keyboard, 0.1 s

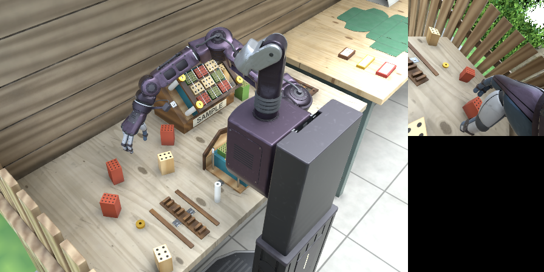R -226 918 966, 1 100 0, -62 0 -79, 59, tips 12 4 105, 20 75 106, 5 75 105, -8 34 55, -18 32 50. Base. Camera 1076, 0 67 74, 100 0 0

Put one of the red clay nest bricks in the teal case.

> a17 f2 s3 e4
